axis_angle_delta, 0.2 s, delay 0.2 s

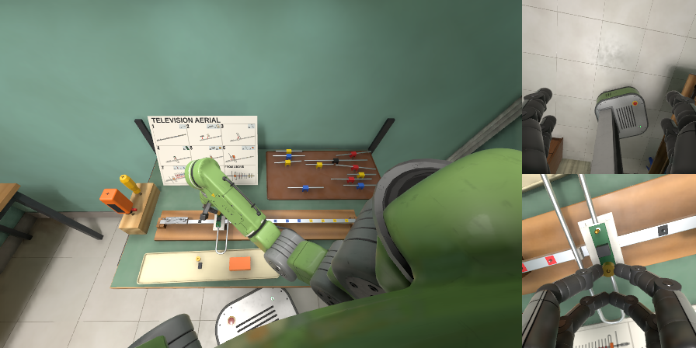R 462 -33 77, 6 -4 -100, 62 78 0, 10, tips 18 -13 146, 18 13 146, -18 6 143, -18 -6 143. L 20 541 134, 0 0 -100, 96 -28 0, 126, tips 18 74 147, 18 -74 147, -18 -74 147, -18 74 147. Base. Head -25 55. Camera 97 -29 777, 52 -24 -82, -42 -91 0

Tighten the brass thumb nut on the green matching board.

right position: 0.0 -0.1 0.1; rotation: -0.01 0.02 -1.00 5.0; gripper: 0.0; thumb: 0.0 1.1 -0.5; index: 0.0 -1.5 -0.6; middle: 0.0 -0.8 -0.4; ring: 0.0 0.8 -0.4
left position: 0.0 0.0 0.0
base: 0.0 0.0 0.0
